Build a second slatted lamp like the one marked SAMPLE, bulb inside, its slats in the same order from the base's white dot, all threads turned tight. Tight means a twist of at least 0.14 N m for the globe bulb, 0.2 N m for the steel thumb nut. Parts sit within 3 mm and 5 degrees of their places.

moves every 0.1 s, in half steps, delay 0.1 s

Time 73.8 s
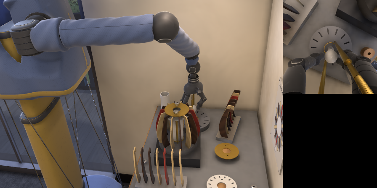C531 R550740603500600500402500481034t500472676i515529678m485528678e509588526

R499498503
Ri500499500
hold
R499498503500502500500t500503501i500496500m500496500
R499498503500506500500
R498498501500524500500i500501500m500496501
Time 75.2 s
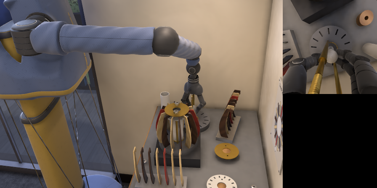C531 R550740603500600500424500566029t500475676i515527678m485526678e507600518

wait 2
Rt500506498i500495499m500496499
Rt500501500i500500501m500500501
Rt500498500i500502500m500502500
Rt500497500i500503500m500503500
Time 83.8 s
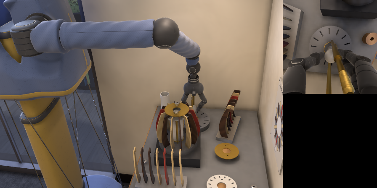C531 R550740603500600500400500510034t500472676i515529678m485527678e508592523

R499498503500468500500
hold
hold
hold
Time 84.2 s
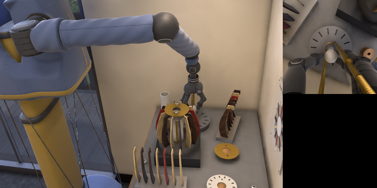C531 R550740603500600500402500480034t500472676i515529678m485528678e509588526

R499498503499504498500
R499498503499514498500t500503499i500497499m500497499
R498498501500540500500t500508498i500494499m500494499e501520491
R500498500500566500500t500512497i500490498m500491498
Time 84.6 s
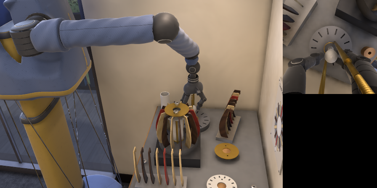C531 R550740604500600500401500485034t500472676i515529678m485527678e509589525

R499496498500578500500t500511497
R497496499500580500500t500511497i500490498m500490498e497542480
R497498499500580500500i500490497m500490497
R497498499500574500500
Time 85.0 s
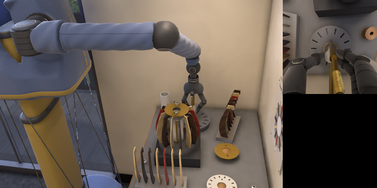C531 R550740603500600500407500538030t500475676i515527678m485526678e508596521

R498496501500548500500
hold
hold
hold
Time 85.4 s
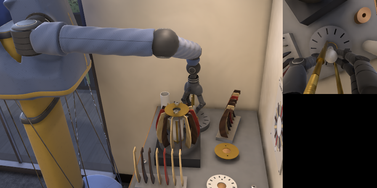C531 R550740603500600500427500568029t500474676i515527678m485525678e507601517

Rt500505499i500495499m500495499
R498496501t500501500i500499500m500500501
Rt500499500i500501500m500502500
Rt500498500i500502500
Rm500501499
hold
R499498503500482500500e505490515
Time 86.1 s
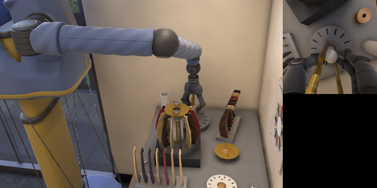C531 R550740603500600500427500568034t500472676i515530678m485528678e507601517

R499498504500448500500
R498496505500424500500
R498496505499418498500i500499500
R498498505500416500500i500498500e506466530
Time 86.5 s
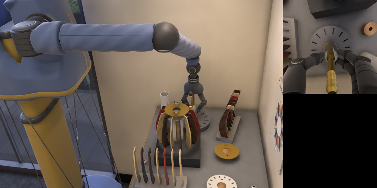C531 R550740603500600500406500533035t500472676i515530678m485528678e508596520

R497498503500416500500
R497496503500436500500
R498498501500468500500i500499499
hold
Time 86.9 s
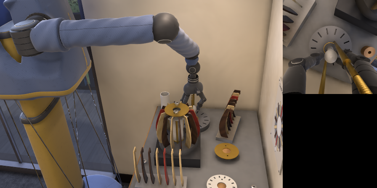C531 R550740603500600500402500482034t500472676i515528678m485528678e509588525

R499498503
hold
R497498503499502498500t500502500m500499500
R499498503499506498500t500506498i500495499m500496499
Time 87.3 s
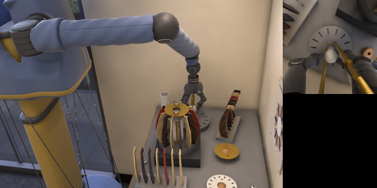C531 R550740603500600500402500481034t500472676i515529678m485528678e509588526

R499498503500524500500t500511497i500492498m500492498
R498498501500554500500t500512496i500491498m500491498e500528487
R499496498500574500500i500491498m500491498
R497496499500580500500i500491498
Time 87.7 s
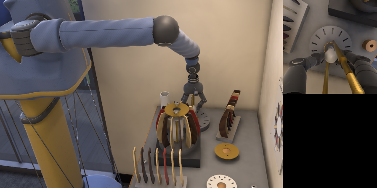C531 R550740603500600500400500508030t500474676i515527677m485526677e508591524

R497496499500582500500t500511497i500490498
R497496499500580500500e497538484
R498496501498562501500
R498496501498530501500
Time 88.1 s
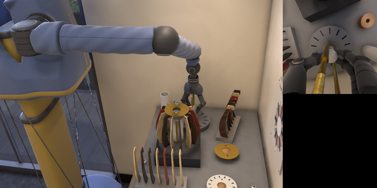C531 R550740603500600500422500562030t500475676i515527678m485526678e507599518

R499496503500508500500
hold
hold
hold
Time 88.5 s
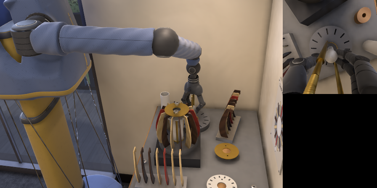C531 R550740603500600500427500568030t500475676i515527678m485526678e507600518

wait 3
Rt500506499i500495499m500495499
Rt500501500i500499500m500499500
Rt500498500i500501500m500502500
R498496501t500498500i500502500m500502500
hold
hold
R499498503500480500500
R499498504500448500500m500500499
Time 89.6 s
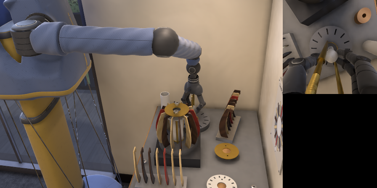C531 R550740603500600500427500568035t500472677i515530678m485529678e507600518

R498496505500424500500e507468525
R498496505500416500500
R498496505500416500500i500498499m500499500
R497498503500418500500e504462530
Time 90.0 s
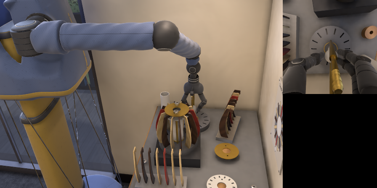C531 R550740603500600500403500525035t500472677i515530678m485529677e508594522

R497498503500436500500i500499500
R499496503499468498500i500499500
hold
R498498501500500500500
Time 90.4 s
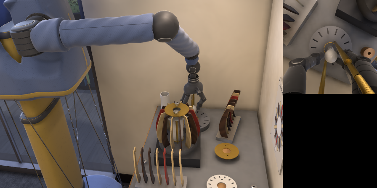C531 R550740603500600500402500481034t500472677i515529678m485529678e509587526

hold
R499498503
Rt500500499
hold
hold
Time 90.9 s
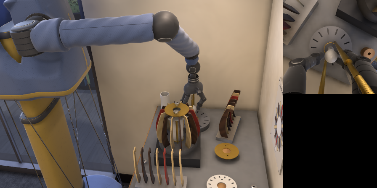C531 R550740603500600500402500480034t500472676i515529678m485529678e509587526

hold
R499498503500504500500t500503501m500501501
R499498503500512500500t500502500i500498500m500498500
R499498503500540500500t500506499i500494499m500494499
R498498501500566500500t500507497i500493498m500493498
